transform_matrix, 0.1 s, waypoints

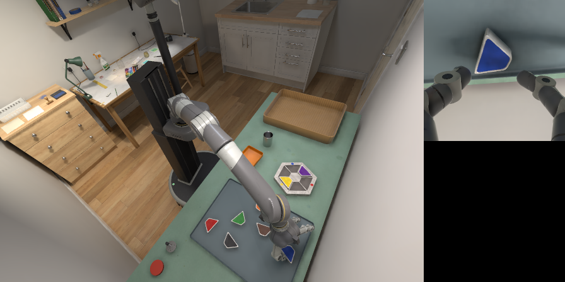R 782 -429 68, 33 -13 -94, 36 93 0, 56, tips 0 -41 176, 30 125 157, 0 39 178, -30 124 157. Base. Camera 693 -658 987, -38 53 -76, 89 42 -15
matrix: -0.872 0.363 0.329 0.782 0.340 0.932 -0.126 -0.429 -0.352 0.002 -0.936 0.068; gripper: 0.056; thumb: 0.000 -0.041 0.176; index: 0.030 0.125 0.157; middle: 0.000 0.039 0.178; ring: -0.030 0.124 0.157
base: 0.000 0.000 0.000

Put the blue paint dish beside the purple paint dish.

matrix: -0.872 0.363 0.329 0.791 0.340 0.932 -0.127 -0.433 -0.353 0.001 -0.936 0.049; gripper: 0.057; thumb: 0.000 -0.042 0.176; index: 0.030 0.124 0.158; middle: 0.000 0.038 0.178; ring: -0.030 0.125 0.157
